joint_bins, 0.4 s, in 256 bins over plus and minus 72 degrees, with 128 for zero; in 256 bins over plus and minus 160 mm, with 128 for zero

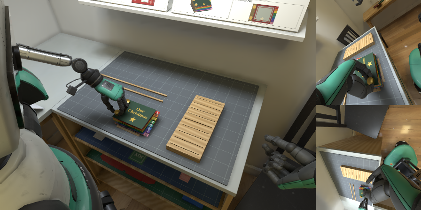R joints 61 66 -52 105 -68 67 -51, 500 -152 237, 18 97 -13, 1 -13 -99, 6, tips 15 32 124, 15 63 126, 7 44 74, -10 40 66, -21 39 60. L joints 60 109 -83 129 113 -32 -49, 315 333 73, 0 0 -100, -64 77 0, 17, tips 15 -31 124, 23 -63 125, 6 -63 125, -9 -41 60, -21 -40 55. Torso joints 282. Base. Camera 142 -237 667, 38 59 -71, 81 -59 -6

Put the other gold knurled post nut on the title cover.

128 128 128 128 128 128 128 17 128 128 128 128 128 128 128 128 128 128 128 128 128 128 128 129 126 127 126 132 124 121 6 128 126 128 128 128 128 128 130 127 128 128 128 128 128 128 128 128 128 128
